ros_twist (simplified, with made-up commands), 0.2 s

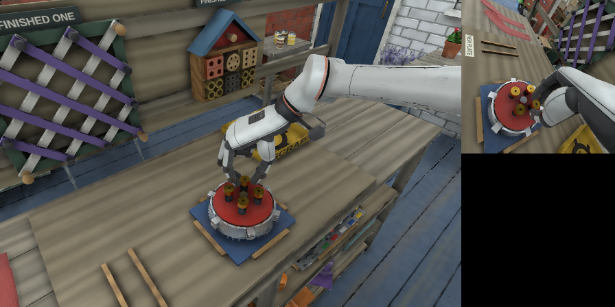R 600 28 127, -1 1 -100, 70 72 -1, 23, tips 21 44 176, 33 88 178, 9 88 178, -14 57 94, -31 56 84. Base. Camera 238 390 614, 59 -51 -63, -63 -77 3

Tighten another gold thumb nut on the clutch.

twist: {linear: {x: 0.000, y: 0.003, z: 0.000}, angular: {x: 0.00, y: -0.04, z: -0.35}}
gripper: {position: 0.018}
thumb: {thumb_x: 0.001, thumb_y: 0.011, thumb_z: 0.005}
index: {index_x: 0.005, index_y: 0.011, index_z: 0.001}
middle: {middle_x: 0.000, middle_y: -0.022, middle_z: 0.000}
ring: {ring_x: 0.000, ring_y: 0.000, ring_z: 0.000}
little: {little_x: 0.000, little_y: 0.000, little_z: 0.000}
cmd_vel: {linear: {x: 0.000, y: 0.000}, angular: {z: 0.00}}
